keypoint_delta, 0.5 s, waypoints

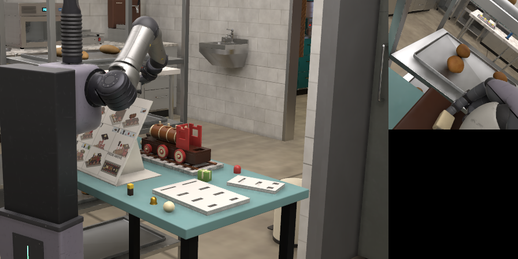R -233 416 2314, -20 97 -16, -62 0 78, 11, tips 13 22 104, 13 55 105, 5 37 56, -9 35 50. Base. Camera 615, 1 22 97, 100 -2 0

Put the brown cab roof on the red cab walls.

R617469384495499506506499486t500505499i501494499m500501500r500500499 B500500500
